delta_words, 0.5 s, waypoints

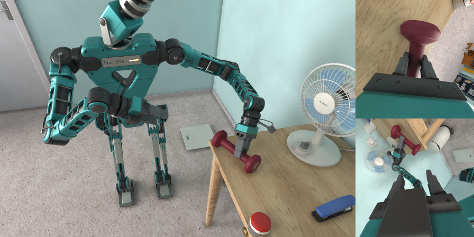R -70 485 592, 79 55 28, -62 70 35, 60. L 250 680 593, -23 82 -52, -67 -52 -52, 34. Camera 724, 0 64 77, 100 0 0

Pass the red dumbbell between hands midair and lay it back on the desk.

R right 35 up 5 away 26 tipnear 8 ccw 6 tipright 1 L left 14 up 64 away 17 tipnear 1 cw 1 tipleft 1 close 34
